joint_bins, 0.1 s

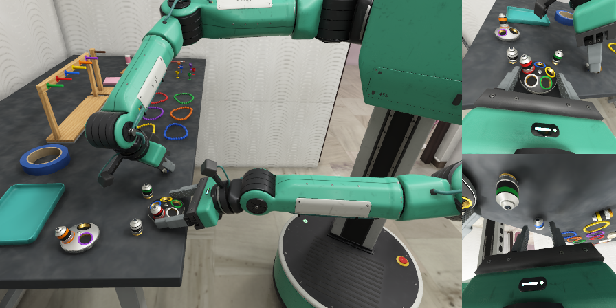R joints 85 60 -109 77 -79 104 13, 490 -520 34, -63 -4 -78, 6 -100 1, 44. L joints 54 -19 -80 51 -127 18 -3, 589 -415 16, 32 -86 -40, -94 -35 1, 79. Torso joints 611. Camera 924 -87 471, -73 -39 -56, -50 87 4

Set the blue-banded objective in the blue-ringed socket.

127 128 128 127 128 127 128 101 128 128 128 128 128 128 128 162 128
